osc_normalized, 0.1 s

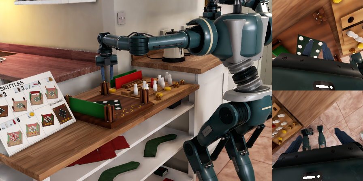R 389 -150 1049, 0 0 -100, 0 -100 0, 110. L 356 580 873, 0 0 -100, -25 -97 0, 33. Base. Camera -1144 1167 1295, 85 -43 -30, -46 -89 -4

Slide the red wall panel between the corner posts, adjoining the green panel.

[0.000, 0.000, 0.000, 0.000, 0.000, 0.000, -1.00, 0.102, -0.111, 0.006, 0.000, 0.002, -0.106, 0.40, 0.000, 0.000, 0.000]
